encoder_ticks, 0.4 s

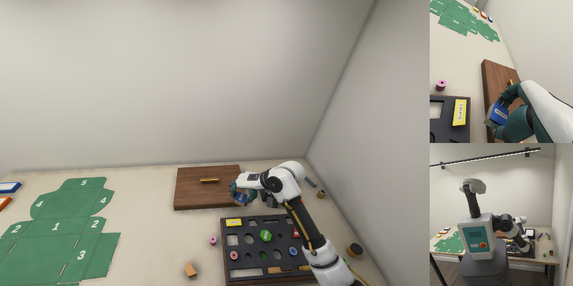R joints 4 26 122 53 -84 -27, 422 -217 123, 6 9 -99, 66 74 11, 34, tips 15 23 125, 24 72 125, 6 72 125, -10 42 56, -22 41 51. Torso joints 442. Base. Camera 74 -26 706, 75 -19 -63, -25 -97 0
2091,2341,3433,2651,1091,1739,34,15,23,125,24,72,125,6,72,125,-10,42,56,-22,41,51,442,0,0,2048

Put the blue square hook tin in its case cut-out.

2033,2371,3504,2793,1046,1617,19,16,35,121,23,66,124,6,65,123,-10,42,56,-22,42,51,442,0,0,2048
